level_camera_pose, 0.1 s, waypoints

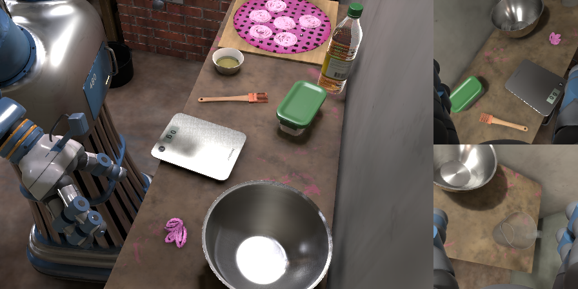R -160 501 291, 74 61 -29, -7 -36 -93, 110, tips 0 -67 117, 15 65 118, -15 65 118. L -53 457 775, 38 51 -77, -92 23 -31, 115, tips 0 72 116, 15 -71 117, -15 -71 117. Camera 858, 1 79 61, 100 -1 0
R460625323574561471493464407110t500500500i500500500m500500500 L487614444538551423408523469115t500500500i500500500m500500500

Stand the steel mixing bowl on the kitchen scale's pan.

R467636325572565476469498405064t500524499i500476499m500476499
